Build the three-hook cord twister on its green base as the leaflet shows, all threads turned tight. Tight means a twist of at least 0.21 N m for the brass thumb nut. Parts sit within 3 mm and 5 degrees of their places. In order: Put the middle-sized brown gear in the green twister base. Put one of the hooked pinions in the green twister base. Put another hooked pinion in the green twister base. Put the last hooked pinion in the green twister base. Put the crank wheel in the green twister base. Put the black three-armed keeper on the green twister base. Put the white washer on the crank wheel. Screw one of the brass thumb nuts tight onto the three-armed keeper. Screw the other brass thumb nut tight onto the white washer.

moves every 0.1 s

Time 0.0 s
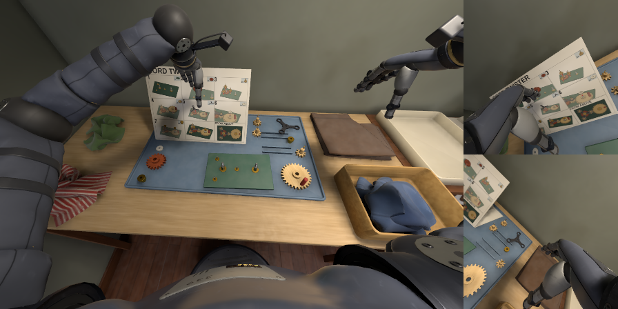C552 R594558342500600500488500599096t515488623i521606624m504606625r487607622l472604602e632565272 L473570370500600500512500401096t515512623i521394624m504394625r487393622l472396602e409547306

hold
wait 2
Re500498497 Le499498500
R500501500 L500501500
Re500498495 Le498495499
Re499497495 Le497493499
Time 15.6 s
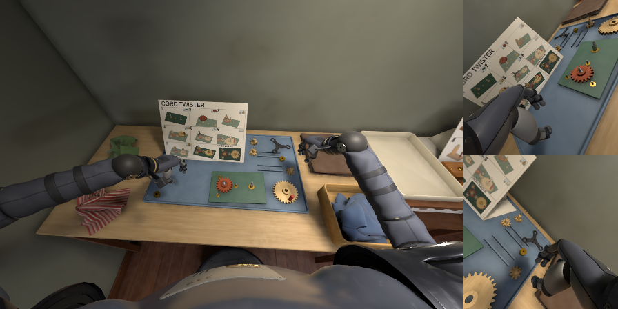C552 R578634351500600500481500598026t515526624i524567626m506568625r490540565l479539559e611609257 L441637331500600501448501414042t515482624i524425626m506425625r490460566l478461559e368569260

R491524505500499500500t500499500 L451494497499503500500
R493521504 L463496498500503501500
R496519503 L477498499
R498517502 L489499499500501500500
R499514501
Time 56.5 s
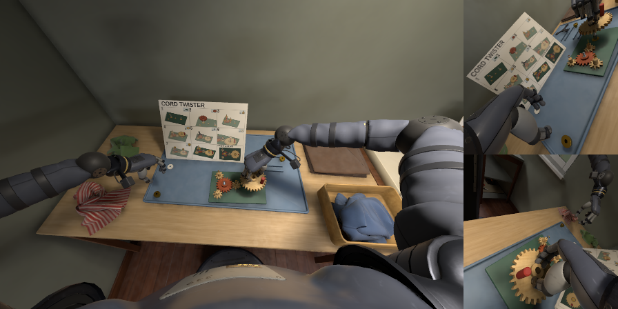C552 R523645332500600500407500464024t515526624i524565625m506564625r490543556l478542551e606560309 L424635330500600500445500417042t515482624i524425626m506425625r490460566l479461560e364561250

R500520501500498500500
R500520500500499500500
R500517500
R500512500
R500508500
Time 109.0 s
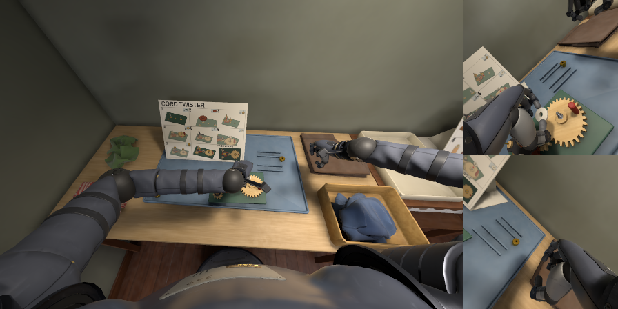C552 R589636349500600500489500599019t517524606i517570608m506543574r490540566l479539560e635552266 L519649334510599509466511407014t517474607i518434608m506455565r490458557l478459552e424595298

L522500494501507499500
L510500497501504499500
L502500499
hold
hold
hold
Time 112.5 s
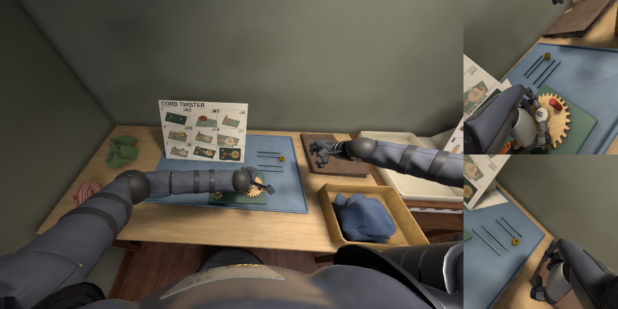C552 R589636349500600500489500599019t517524606i517570608m506543574r490540566l479539560e635552266 L523661332505600496460499408019t517477607i517431608m506455565r490458557l478459552e432597298

Lt499505499i499493499m500501504r500501504l500500502
Lt499503499m500501507l500501503
Lm500501507
Lm500500505r500500502
Lm500500503r500500502l500500502
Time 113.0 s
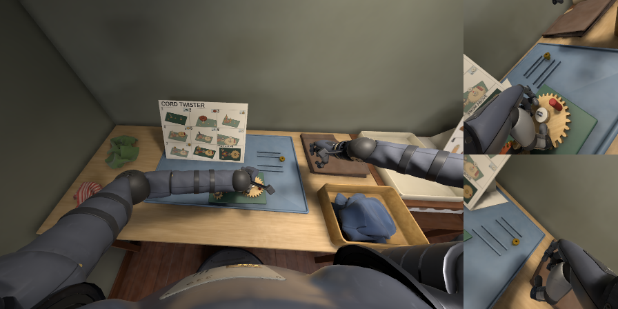C552 R589636349500600500489500599019t517524606i517570608m506543574r490540566l479539560e635552266 L523661332505600496460499408025t516481606i516425607m506457573r490459562l478460556e432597298

Lr500500502
Lr500500502
L500499500r500500502l501500502
L500497500r500500502
L500488500
L500478500r500501501l500500501
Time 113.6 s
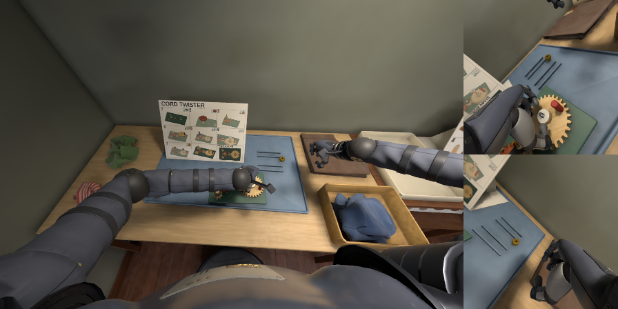C552 R589636349500600500489500599019t517524606i517570608m506543574r490540566l479539560e635552266 L523658332505600496460499408025t516481606i516425607m506457574r490459565l479460559e431596299

L499471500r500501501e497486509
L499468500500500501500e497484510
L500473499502500503500l501501501e503486509
L501482499503500505500
L501491499502500504500
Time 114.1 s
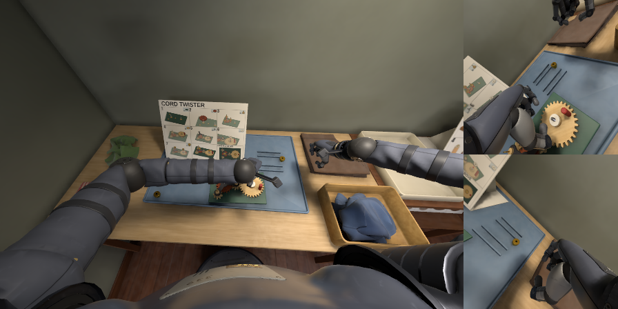C552 R589636349500600500489500599019t517524606i517570608m506543574r490540566l479539560e635552266 L523644332500600500460500408025t516481606i516425607m506457574r490460566l479461560e431589303

L501497500
hold
hold
hold
Lt501502504i500497506m500500505
Lt503509513i501487515m499495523
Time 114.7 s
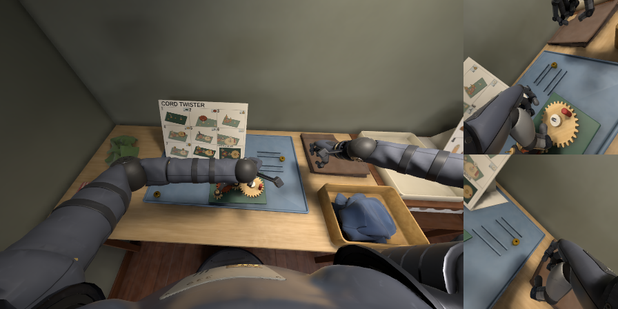C552 R589636349500600500489500599019t517524606i517570608m506543574r490540566l479539560e635552266 L523644332500600500460500408026t516481607i516424609m506457575r490460566l479461560e432588303

Lt501520516i503477516m498473543
Lt498527512i505476509m498448544
Lt498521505i505487503m498449527
Lt498512500i505496501m503463508
Lt499504499i503497500m502482500
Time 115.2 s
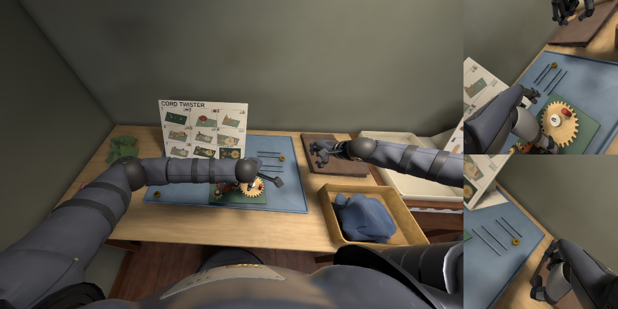C552 R589636349500600500489500599019t517524606i517570608m506543574r490540566l479539560e635552266 L523644332500600500460500408096t516511624i522397625m504402626r490460566l479461560e432588303

Lm502492499
L498500499501499500500t499497501i500504500m501504499
L490498499501496500500t500489501i500514501m500511500
L480496498500491500500t500489501i500514501m500512500
L463496496500483500500t500488500i500512500m500512500
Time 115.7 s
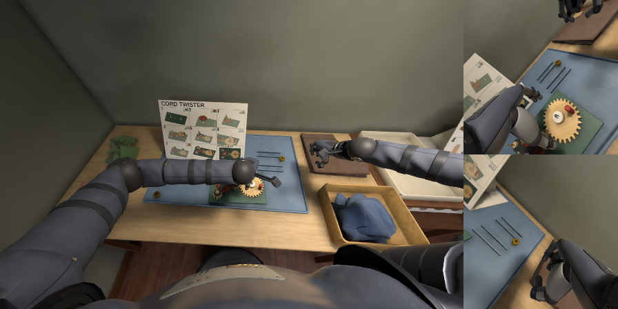C552 R589636349500600500489500599019t517524606i517570608m506543574r490540566l479539560e635552266 L518643332500600500467500406082t515502625i523408626m506404625r490460566l479461560e429589303

L449499494500476500500t500489500i500511500m500512500e469505489
L441500494500472500500t500488500i500511500m500512500e466505486
L437500494499471500500t500487500i500511500m500512500e465506483
L436501493499471501500t500489500i500505500m500511500e465506480
L437500493500471501500t500491500i500505500m500505500e467504479
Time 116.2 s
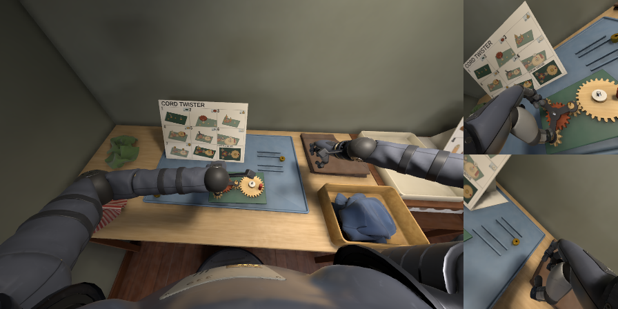C552 R589636349500600500489500599019t517524606i517570608m506543574r490540566l479539560e635552266 L487643329500600500517500401047t515485625i523423626m506423625r490460566l479461560e410592294

L437500493500470501500t500498500i500504500m500504500e468502478
L437501493500470501500t500497500e468501477
L436501493499470500500m500503499l500500499e469499476
L436501493499470500500m500501500e470497475
L437500494500470501500e472496474
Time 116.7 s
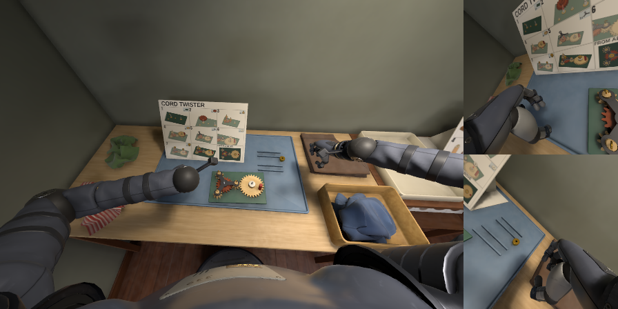C552 R589636349500600500489500599019t517524606i517570608m506543574r490540566l479539560e635552266 L452643325501600500568500426038t515480625i523427626m506427625r490460566l479461559e392592280

L437500493500471501500e474493474
L438501493499471501500l500500501e475491475
L441503494499472500500e478492476
L453513495500478500500e485496480
L468522497500485501500
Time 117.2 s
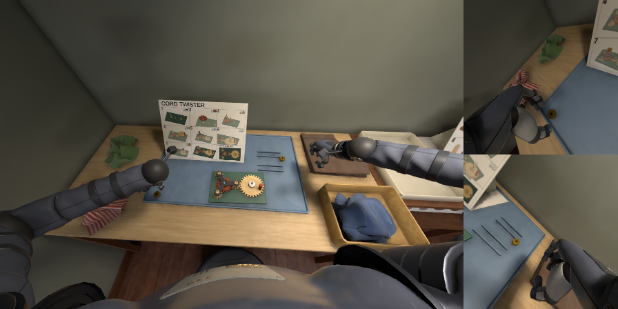C552 R590636349500600500489500599019t517524606i517570608m506543574r490540566l479539560e635552266 L420645322501600500595499469038t515480625i523427626m506427625r490460566l478461560e380588267

L483524498500492501500
L493521499
L499512500
L500504500500500500500
hold
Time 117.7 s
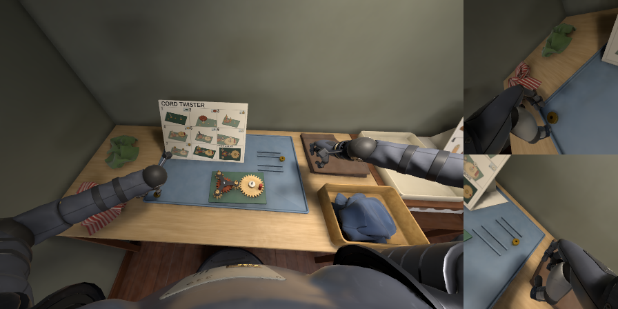C552 R589636349500600500489500599019t517524606i517570608m506543574r490540566l479539560e635552266 L415654321500600500597500477038t515480625i523427626m506427625r490460566l478461560e380591264

hold
L502507502
L503514503
L502517502
L501517501
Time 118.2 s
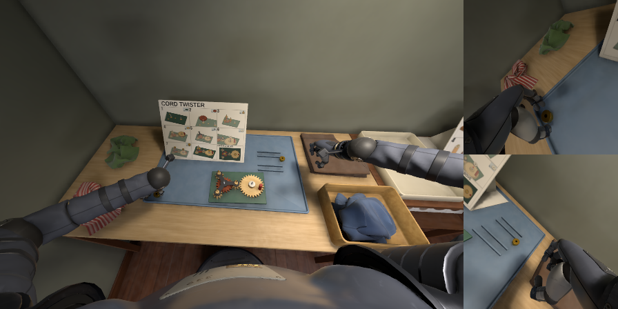C552 R589636349500600500489500599019t517524606i517570608m506543574r490540566l479539560e635552266 L416660322500600500597500477038t515480625i523427626m506427625r490460566l478461560e382593265

L500514500
L500509500
L500504500
hold
hold
Lt500495500i500505500m500504500
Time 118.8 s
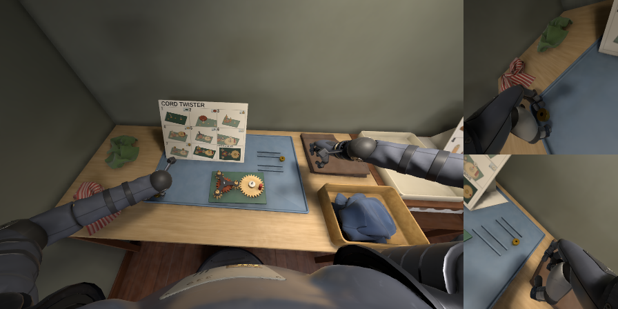C552 R589636349500600500489500599019t517524606i517570608m506543574r490540566l479539560e635552266 L416664322500600500597500476037t515480625i523427626m506427625r490460566l478461560e383595265

Li500506500m500505500
Lt500495500i500506500m500505500
Lt500495500i500506500m500505500
Lt500495500i500506500m500505500
Lt500495500i500506500m500505500
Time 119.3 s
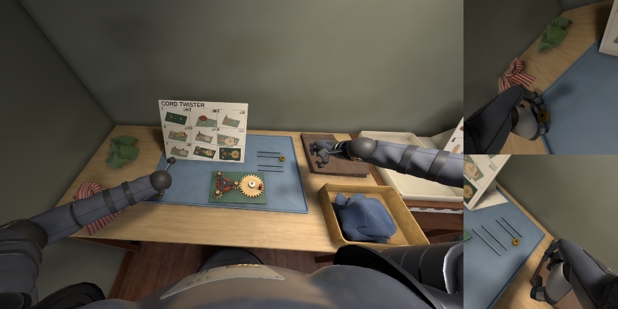C552 R589636349500600500489500599019t517524606i517570608m506543574r490540566l479539560e635552266 L416663322500600500597500476023t515473625i524436626m506434626r490460566l478461560e383595265

Lt500497499i500503499m500501499
Lt501490497i499505498m500504498r500500498l501499498
Lt501483495i499507497m500506497r500500497
Lt502482494i499509497m500508497l501500497
L500498500r500500497l501500497
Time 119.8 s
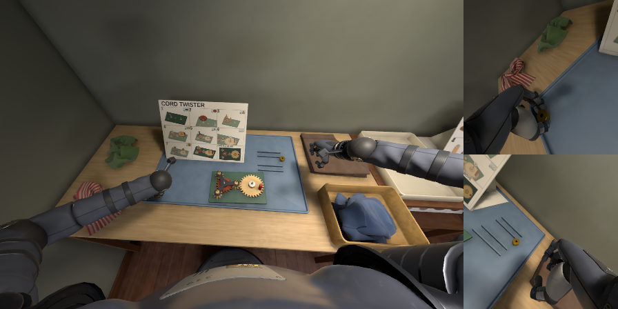C552 R589636349500600500489500599019t517524606i517570608m506543574r490540566l479539560e635552266 L416664322500600500597500476020t515471624i524437625m506435625r490460563l479461557e383595265

L500490500t502483495m500509497r500500497
L500480500r500500497l500500498e495491502
L501471500r500500497l500500498e494488503
L503466500e495489504
L510467501500501500500r500499497l500499498e499492508
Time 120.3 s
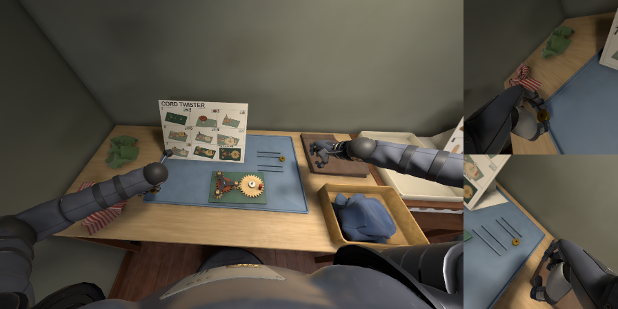C552 R589636349500600500489500599019t517524606i517570608m506543574r490540566l479539560e635552266 L417650322500600500597500476020t515471624i524437625m507435625r490460559l479460554e380590266

L520471503500503500500
L536480506500506500500
L551489507500509500500i498509497r500499499l500499498e525500536
L559496508500510500500e531490547
L561498510500510500500e538488548
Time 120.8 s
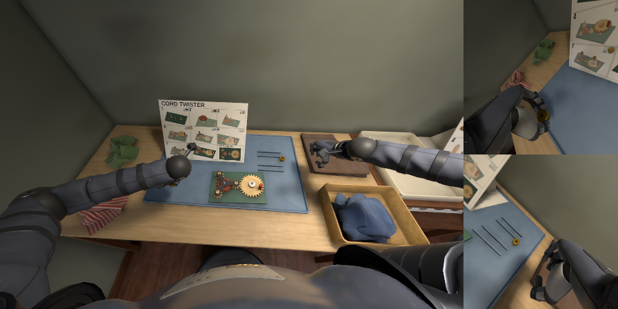C552 R589635349500600500489500599019t517524606i517570608m506543574r490540566l479539560e635552266 L442642326500600500593500463020t515471624i524437625m507435625r490459557l478459551e391589281

L563500509499510500500r499499499l500499499e544493542
L562500508499510500500e547494537
L562499508500511499500e550484537
L562499509500511499500e552475536
L557499508500510500500e551478528
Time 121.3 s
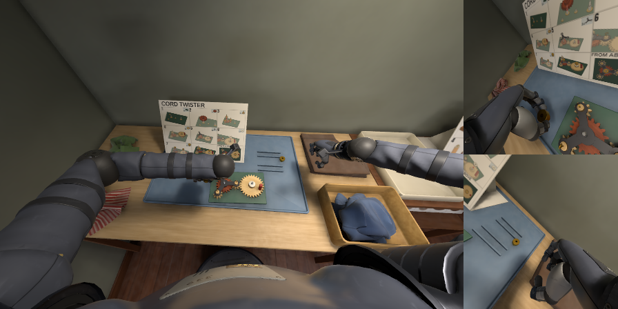C552 R589636349500600500489500599019t517524606i517570608m506543574r490540566l479539560e635552266 L476643331500600500583500445020t515471624i524437625m507435625r490458556l478458551e418581303

L551499507500508500500e545490517
L538499505500506499500e533498508
L524500503500504499500
L510500501
hold
